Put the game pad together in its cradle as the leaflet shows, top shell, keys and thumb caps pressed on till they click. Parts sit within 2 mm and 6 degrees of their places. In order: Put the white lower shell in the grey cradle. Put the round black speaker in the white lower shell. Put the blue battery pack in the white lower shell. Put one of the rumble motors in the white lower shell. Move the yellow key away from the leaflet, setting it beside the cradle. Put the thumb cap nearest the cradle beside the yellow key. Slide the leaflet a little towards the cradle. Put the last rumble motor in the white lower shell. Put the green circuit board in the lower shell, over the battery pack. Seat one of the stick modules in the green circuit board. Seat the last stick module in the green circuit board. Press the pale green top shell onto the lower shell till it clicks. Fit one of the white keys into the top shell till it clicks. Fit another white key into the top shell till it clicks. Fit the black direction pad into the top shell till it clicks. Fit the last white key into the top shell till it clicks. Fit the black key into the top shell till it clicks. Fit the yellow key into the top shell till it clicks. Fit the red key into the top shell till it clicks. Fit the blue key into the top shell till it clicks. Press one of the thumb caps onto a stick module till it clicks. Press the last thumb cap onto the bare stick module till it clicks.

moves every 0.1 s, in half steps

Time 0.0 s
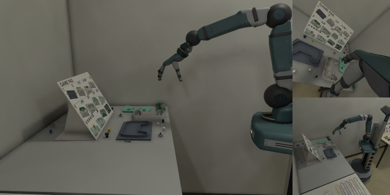C513 R531539522500600499409500542096t515488623i521606624m504606625e638468477

hold
Rm500498500
Ri498500500m500481499
Ri496500500m500456485
Ri495500500m501445462
Rm502459456
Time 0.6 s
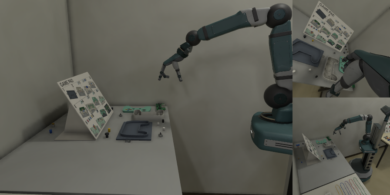C513 R531539522500600500409500542076t515488623i517605624m505553600e638468477

Ri498500500
Rm501496487
Rm501499493
Rt500501500i499499500m500500495
R514504501500498496500t500511501i499489501
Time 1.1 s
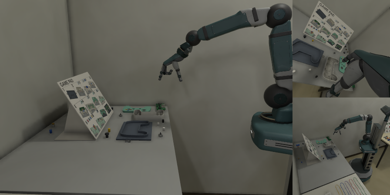C513 R531539522500600500409500542070t515489623i515604624m506544575e638468477

R538510501501498490500t500509502i500492502m500500498
R562524500499496484500t500508501i500493501
R580542501500492476500t500508501i500492501
R586556506500488470500t500517501i500482501m500500497
R586562508498486468500t500503500i500497500m500500501
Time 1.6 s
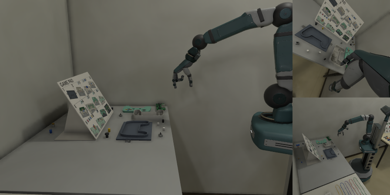C513 R551549522520598500408518535042t515507626i515585627m506544572e643467475

R584564510496482468500t500495499i500506499m500500501
R583566512494480468500
R583566514492478465500
R583566514490476465500
R583568514486476467500
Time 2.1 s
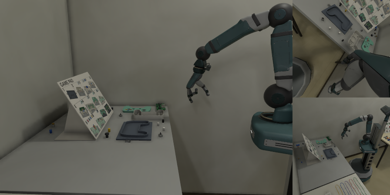C513 R572565525546589501412545517054t515499624i515594625m506544574e640468478

R583570516484474469500
R583570518480470471500
R583568516478470472500
R583568514474470476500
R581568513471470480500
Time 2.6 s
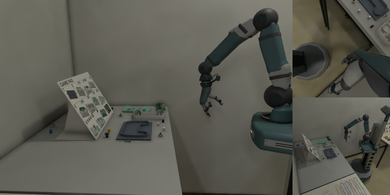C513 R598585529568573500429567480055t515499624i515594625m506544574e631470489

R581566513469470486500
R581566511467472490500
R584566510464474496500
R581564511464476500500
R583562512466478506500
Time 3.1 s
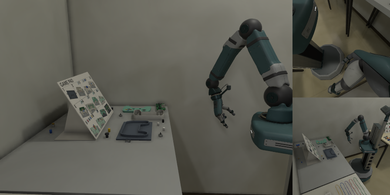C513 R620601532573569496440559446055t515499624i515594625m506544574e625478509

R586560510465482512500
R586558510469486518500
R588558510472490522500
R590558508476494526500
R592558506480498529500
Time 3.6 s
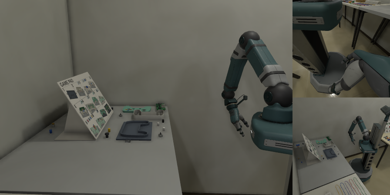C513 R647619534558579481439526425055t515499624i515594625m506544574e636490530

R592556504484502531500
R592556504490504531500
R590556502498506532500
R590556500502508530500
R574552499505508522500
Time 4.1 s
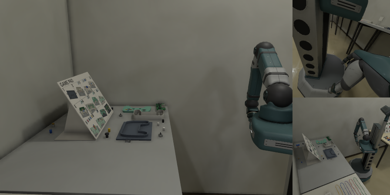C513 R672635534530591473431501428055t515499624i515594625m506544574e663504541

R552544501507506514500
R526528502506502506500
R508512503
hold
R498500502
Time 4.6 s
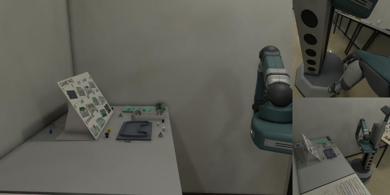C513 R677640534525593475430500429055t515499624i515594625m506544574e672509542

hold
R500496500
R500490500e500490500
R500480500e500480500
R500470500e502470502
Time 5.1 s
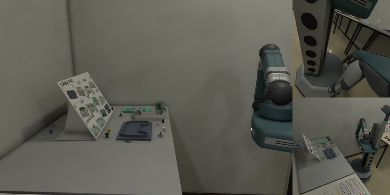C513 R677637534526593475430500429055t515499624i515594625m506544574e671506542

R500462500e502462502
R500454500e500454500
R500446500e498448494
R500448500e498450494
R502456500e500456498
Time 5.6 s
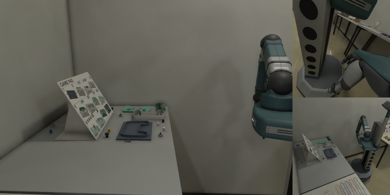C513 R677624534526593475430500429055t515499624i515594625m506544574e671494541

R502460500e502460500
R500462500e500462502
R500460500e500460500
R500460500e500460500
R500458500e500458500
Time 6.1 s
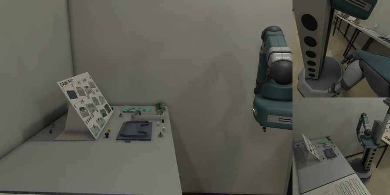C513 R677613534526593475429500429055t515499624i515594625m506544574e671483541

R500456500e500456500
R500456500e500456500
R500460498e502460500
R500460500e500460500
R500458500e500460500
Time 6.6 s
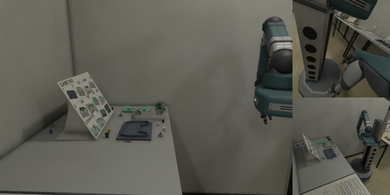C513 R677601534526593475430500429055t515499624i515594625m506544574e671471541

R500458500e500458500
R500460500e502460502
R500458500e502458500
R500458500e500458500
R500458500e500458500
